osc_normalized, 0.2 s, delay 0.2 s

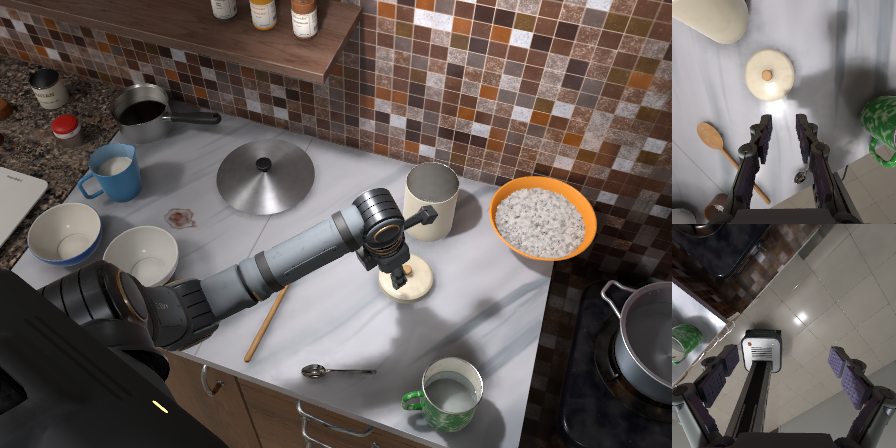R 641 -216 295, 0 0 -100, 0 -100 0, 106. L 515 357 147, 19 9 -98, 15 -99 -7, 31. Camera 191 -196 1179, 22 54 -81, 91 -41 -3

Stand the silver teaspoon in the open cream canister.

[0.001, -0.002, -0.001, 0.000, 0.000, 0.000, -1.00, -0.214, -0.166, -0.131, -0.007, 0.197, -0.253, 0.44]
